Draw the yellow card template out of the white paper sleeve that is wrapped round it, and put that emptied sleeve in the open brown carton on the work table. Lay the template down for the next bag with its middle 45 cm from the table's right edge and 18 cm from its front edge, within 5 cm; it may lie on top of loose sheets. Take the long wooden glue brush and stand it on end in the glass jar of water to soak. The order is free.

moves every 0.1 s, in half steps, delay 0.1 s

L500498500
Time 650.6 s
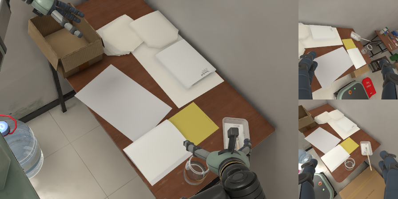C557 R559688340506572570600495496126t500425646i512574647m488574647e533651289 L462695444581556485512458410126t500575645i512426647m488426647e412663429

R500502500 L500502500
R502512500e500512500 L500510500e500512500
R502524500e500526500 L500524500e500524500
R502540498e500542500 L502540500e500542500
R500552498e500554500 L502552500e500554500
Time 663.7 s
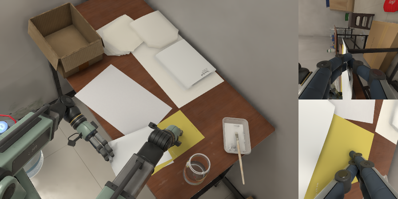C557 R550785395535580549546440565000t500519645i512510655m488509655e516732345 L486785375569524432483597517000t500507646i512500647m488497648e436758396

L433460599500484500500
L433452601500480500500
L437442601500476500500
L441430599500472500500
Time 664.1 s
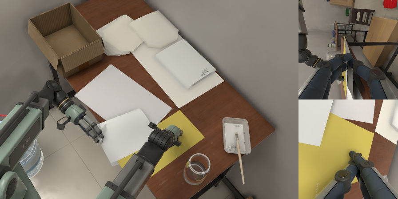C557 R550785395535580549546440565000t500519645i512510655m488509655e516732345 L476779391574524437482597516000t500507646i512500647m488497648e426754407

L450418596498468500500
R500510496 L456410590498468500500
R500488496 L465418574498472500500
R500468496 L475434557500478500500
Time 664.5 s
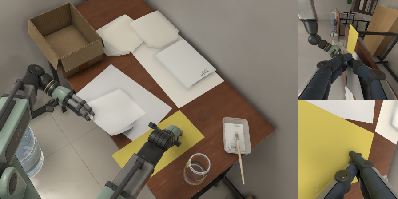C557 R550785395535580549546440565000t500519645i512510655m488509655e516732345 L467767407583524450479597513000t500507646i512501647m488497648e415745414

R502466498 L484458533500486500500
R502472500i500482493m500481492
Ri500501501m500498500 L498490506
Ri500506502m500503501
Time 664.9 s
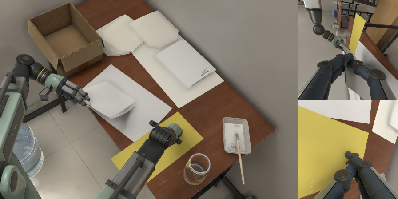C557 R550781395534581548547442566000t500518645i512501653m488502653e516728345 L464759415587524458478597511000t500507646i512502646m488497648e411738416

Ri500504500m500504500
Rt500513491i500503499m500503499
R502498498500502500500i500500498 L502490502502496502500
R506494498500504500500t500511492i500502498m500505499 L502470506504492506500
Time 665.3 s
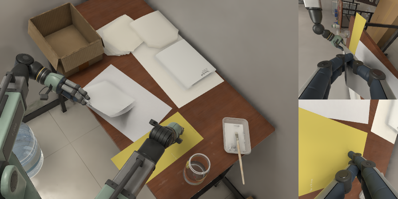C557 R550780395534581547547442566000t500522643i512507654m488507654e516728345 L464758415588524458478597510000t500507646i512502646m488497648e410738416

R512488497498508500500m500508500 L503440514505484514500
R518482495496512498500i500504499m500502498 L503408524509476522500
R526476491496518498500i500502498 L505386532511470527500
R531472489494522498500m500502499 L502376538513464531500
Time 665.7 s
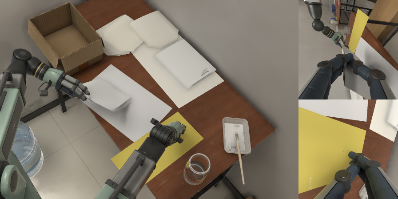C557 R551779395536582546549442565000t500525641i512509652m488509652e516727346 L464751417588531465471595511000t500507646i512502646m488497648e410729414

R537466488494524500500m500502499 L500376544511462531500
R541464488492526500500t500507495i500503499 L498382548509460530500
R545464486492526500500m500503499 L494392552507458528500
R545464486492528498500t500506496 L491400556507458528500
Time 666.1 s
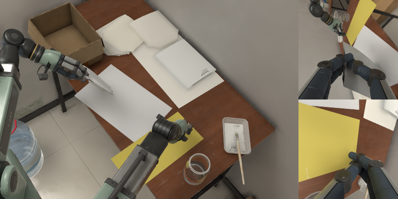C557 R557774393541583538557444561000t500526640i512509649m488509650e518722348 L464732424586548485453588510000t500507646i512502646m488497648e411706409

R545464484492528498500t500505496 L487408559505456528500
R545464484492528498500 L487416561503456528500
R547464482492528498500 L485426565501456528500
R547464482492528498500 L483436569501458528500
